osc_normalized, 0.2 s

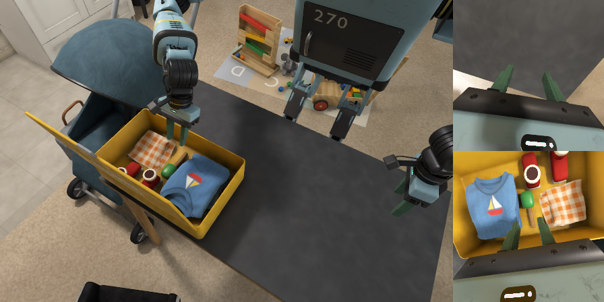R 529 -304 131, 33 0 -95, 0 -100 0, 36. L 405 304 151, 9 0 -100, -99 -9 -9, 60. Base. Camera 888 90 806, -48 -30 -82, -52 85 0

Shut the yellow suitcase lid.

[0.010, 0.017, 0.157, 0.001, -0.140, 0.000, 0.34, 0.000, 0.000, 0.000, 0.000, 0.000, 0.000, -0.10, 0.000, 0.000, 0.000]
